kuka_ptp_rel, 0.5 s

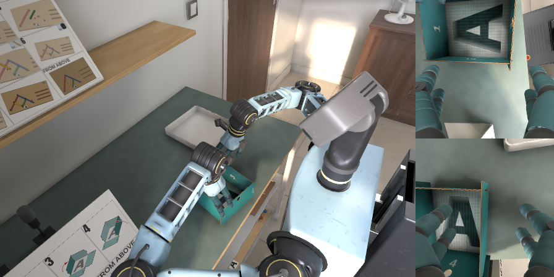R joints 71 61 -66 134 -103 92 -7, 403 -174 912, 24 8 -97, -23 -96 -14, 86, tips 19 -49 129, 19 53 130, -19 53 130, -19 -50 129. L joints 83 33 -71 127 -93 93 -104, 353 22 956, 12 -22 -97, -95 26 -18, 112, tips 19 66 131, 19 -66 130, -19 -66 131, -19 67 131. Torso joints 618. Base. Camera 82 463 1658, 39 -63 -67, -86 -50 -3

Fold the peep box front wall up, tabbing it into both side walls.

R: PTP_REL {A1 -0.65, A2 24.02, A3 7.27, A4 3.26, A5 14.01, A6 -9.52, A7 -17.63}
R: GRIP(111.7)
R: SET_thumb({thumb_x 0.0, thumb_y -4.1, thumb_z -0.2})
R: SET_index({index_x 0.0, index_y 2.2, index_z 0.2})
R: SET_middle({middle_x 0.0, middle_y 2.2, middle_z 0.1})
R: SET_ring({ring_x 0.0, ring_y -5.5, ring_z 0.4})
L: PTP_REL {A1 -3.41, A2 10.59, A3 5.72, A4 -4.01, A5 6.98, A6 -2.27, A7 -14.49}
L: SET_index({index_x 0.0, index_y 0.0, index_z 0.9})
